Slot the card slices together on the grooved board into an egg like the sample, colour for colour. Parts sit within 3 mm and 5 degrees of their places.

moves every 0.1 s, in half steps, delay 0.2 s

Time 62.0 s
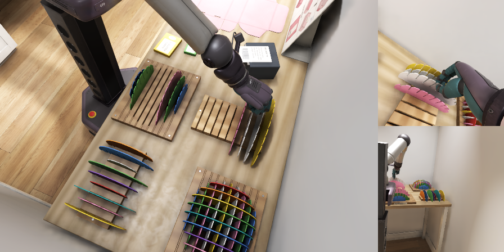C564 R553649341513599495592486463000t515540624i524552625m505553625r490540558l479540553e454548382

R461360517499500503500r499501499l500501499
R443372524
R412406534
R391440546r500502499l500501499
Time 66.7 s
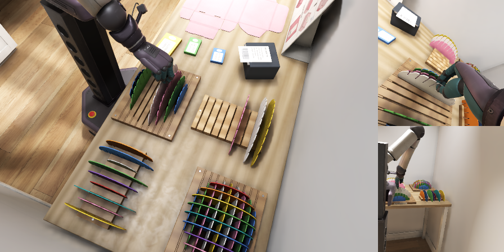C564 R484658370507599491592490463000t514541624i523552625m506553625r490543556l478542551e407535385

hold
hold
hold
R499496503500500500500
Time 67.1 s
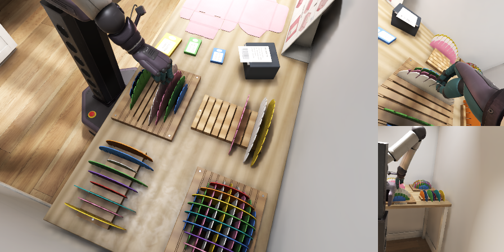C564 R484658370507599492592490463000t514540624i523552625m506553625r490543556l478542551e407535384

hold
R500498504
R500498504502500499500
hold
hold
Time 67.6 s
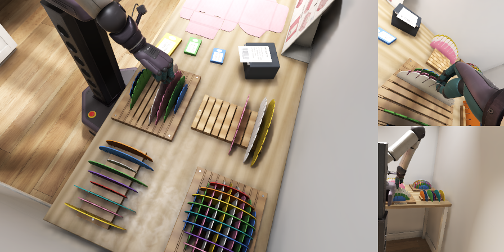C564 R484658370507599492592490463000t514540624i523552625m506553625r490543556l478542551e407535385

R499498503500500500500
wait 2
R499482503
R499466503
R499466503
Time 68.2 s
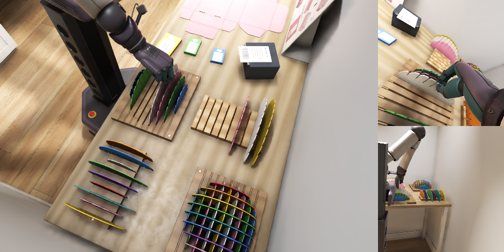C564 R484658371507599493592490462000t514540624i523552625m506553625r490543556l478542551e407535385

hold
hold
hold
hold
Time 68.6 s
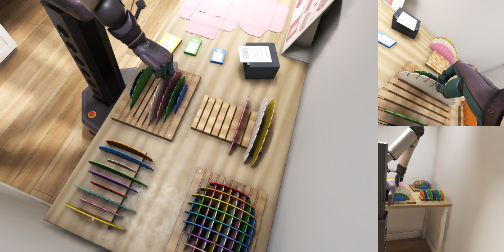C564 R484654371508599493592490463000t514540624i523552625m506553625r490543556l478542551e406531389

hold
hold
hold
R497500499498500501500
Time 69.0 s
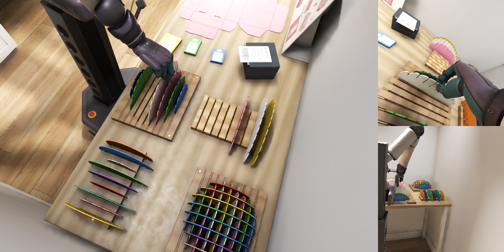C564 R484654371507599493592490463000t514540624i523552625m506553625r490543556l478542551e406531389

R495502496495500503500
R493504492490500503500
R494506494490500503500
R496508497
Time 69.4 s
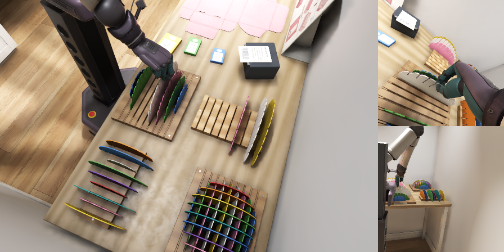C564 R484654370506599490592490463000t514540624i523552625m506553625r490543556l478542551e407531389

R498510501
R499512503
R499514503498500501500
R500512504
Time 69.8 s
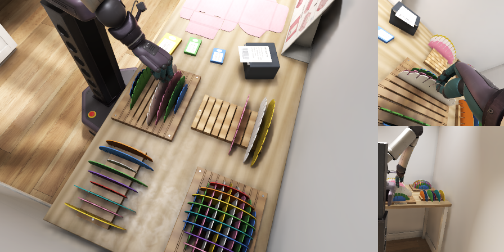C564 R484656369506599488592490463000t514540624i523552625m506553625r490543556l478542551e409531388

R503508510
R502506512
R500508509504498498500
R498512501
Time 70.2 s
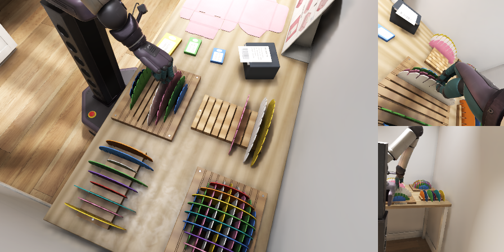C564 R484657370505599487592490463000t514540624i523552625m506553625r490543556l478542551e411532387

R496514497505500497500
R494514497504500495500
R492514498503500494500
R493512495
